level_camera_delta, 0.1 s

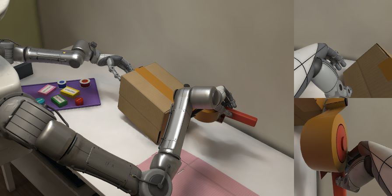R 314 837 1193, 64 75 13, -1 -17 99, 19, tips 16 33 134, 23 71 136, 7 67 136, -12 58 130. L -88 886 1531, 60 51 -62, -68 -9 -73, 53, tips 13 -16 134, 25 -86 135, 6 -86 136, -11 -86 132. Base. Camera 1046, 1 55 84, 100 -1 0

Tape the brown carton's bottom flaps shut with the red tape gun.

R523541480502517512485t502525491i499480494m499487493r500500500 L503516493532502470501t500500500r500500500
